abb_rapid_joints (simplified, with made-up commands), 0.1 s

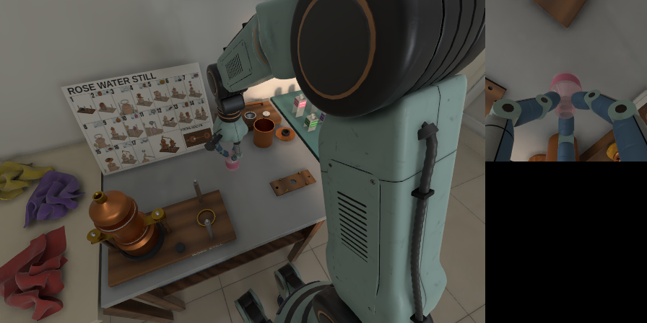R joints 4 11 107 1 50 -1, 434 -29 123, 1 0 -100, 100 -6 1, 15, tips 0 -16 146, 13 7 146, -14 8 146. Torso joints 184. Base. Camera 43 170 627, 53 -33 -78, -52 -85 0
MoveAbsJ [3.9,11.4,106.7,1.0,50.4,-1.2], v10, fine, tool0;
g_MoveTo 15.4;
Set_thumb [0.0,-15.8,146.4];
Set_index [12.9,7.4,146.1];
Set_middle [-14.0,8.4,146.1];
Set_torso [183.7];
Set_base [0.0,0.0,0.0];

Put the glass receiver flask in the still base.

MoveAbsJ [-1.6,6.9,111.3,0.0,50.7,-1.2], v300, fine, tool0;
g_MoveTo 0.5;
Set_thumb [0.0,-0.4,138.9];
Set_index [-6.1,-4.5,134.1];
Set_middle [5.9,-2.7,134.1];
